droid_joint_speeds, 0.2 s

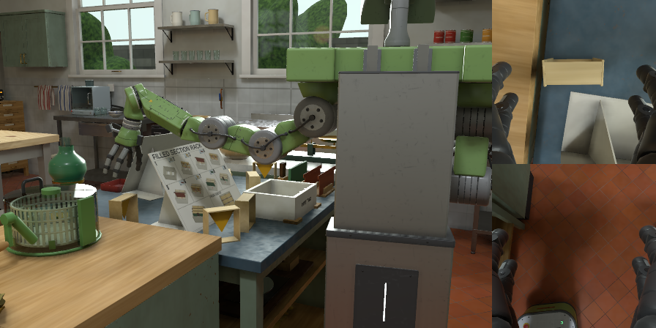R joints 10 -6 72 77 57 -139 140, 581 -272 221, 57 -5 -82, -9 -100 0, 126, tips 18 -74 147, 18 74 147, -18 74 147, -18 -74 147. L joints 83 57 31 27 42 -124 138, 163 864 204, 1 27 -96, 100 -4 0, 125, tips 18 71 147, 18 -71 146, -18 -71 147, -18 71 147. Torso joints 662. Base. Camera -1251 23 520, 94 27 -18, 28 -96 0

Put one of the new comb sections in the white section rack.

[0.00, 0.02, -0.04, 0.03, 0.01, -0.02, 0.01, 0.00, 0.000, 0.000, 0.000, 0.000, 0.000, 0.000, 0.000, 0.000, 0.000, 0.000, 0.000, 0.000, -0.01, 0.12, -0.39, -0.22, -0.38, 0.61, -0.25, 0.00, 0.000, 0.000, 0.000, 0.000, 0.000, 0.000, 0.000, 0.000, 0.000, 0.000, 0.000, 0.000, 0.002, 0.000, 0.000, 0.00]
